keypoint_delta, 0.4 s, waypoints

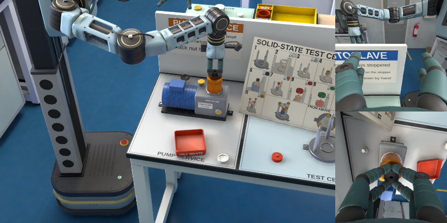R 127 1052 1382, -1 100 0, -10 0 -99, 0, tips 19 -6 130, 19 9 130, -19 8 130, -19 -8 130. L -16 957 1746, -24 11 -96, -97 1 25, 112, tips 19 66 131, 19 -66 131, -19 -66 131, -19 66 131. Base. Camera 2050, -3 67 74, 100 5 0

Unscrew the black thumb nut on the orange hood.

R499499500485500492521500507t499508496i500487494m500488494r500512494 L500500500 B500500500
